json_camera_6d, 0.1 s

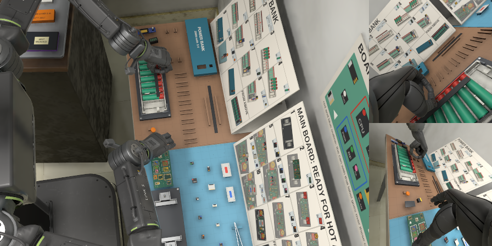R -89 80 1278, -1 40 92, 65 -69 31, 81, tips 13 -10 103, 18 89 104, 3 90 105, -10 90 102, -24 88 86. L -75 -161 1424, -1 40 92, -100 8 -5, 0, tips 14 -33 90, 16 -42 91, 6 -38 53, -9 -35 48, -18 -35 43. Base. Camera 2140, 1 -40 -92
{"right": {"position": [-0.089, 0.080, 1.278], "rotation": [-0.758, -0.602, 0.252, 0.652, -0.693, 0.307], "gripper": 0.081, "thumb": [0.013, -0.010, 0.103], "index": [0.018, 0.089, 0.104], "middle": [0.003, 0.090, 0.105], "ring": [-0.010, 0.090, 0.102], "little": [-0.024, 0.088, 0.086]}, "left": {"position": [-0.075, -0.161, 1.424], "rotation": [0.092, 0.914, -0.396, -0.996, 0.080, -0.048], "gripper": 0.000, "thumb": [0.014, -0.033, 0.090], "index": [0.016, -0.042, 0.091], "middle": [0.006, -0.038, 0.053], "ring": [-0.009, -0.035, 0.048], "little": [-0.018, -0.035, 0.043]}, "base": [0.000, 0.000, 0.000]}

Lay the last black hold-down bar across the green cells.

{"right": {"position": [-0.089, 0.081, 1.278], "rotation": [-0.758, -0.602, 0.251, 0.652, -0.693, 0.307], "gripper": 0.081, "thumb": [0.013, -0.010, 0.103], "index": [0.018, 0.089, 0.104], "middle": [0.003, 0.090, 0.105], "ring": [-0.011, 0.090, 0.102], "little": [-0.024, 0.088, 0.086]}, "left": {"position": [-0.010, -0.147, 1.414], "rotation": [0.101, 0.911, -0.399, -0.995, 0.082, -0.063], "gripper": 0.006, "thumb": [0.014, -0.023, 0.092], "index": [0.014, -0.056, 0.092], "middle": [0.006, -0.036, 0.060], "ring": [-0.009, -0.034, 0.052], "little": [-0.018, -0.034, 0.047]}, "base": [0.000, 0.000, 0.000]}
